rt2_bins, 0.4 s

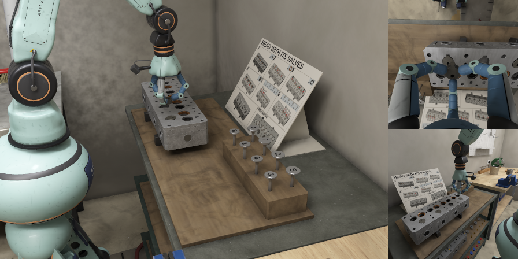R 355 43 176, -1 -1 -100, 47 88 -1, 25, tips 0 -21 131, 17 10 130, -18 10 131. Base. Camera 147 -1128 681, 21 86 -45, 97 -26 -4

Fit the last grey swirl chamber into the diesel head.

0 131 182 117 128 128 120 237 128 128 128 128 128 128 128 128 128 128 128 128
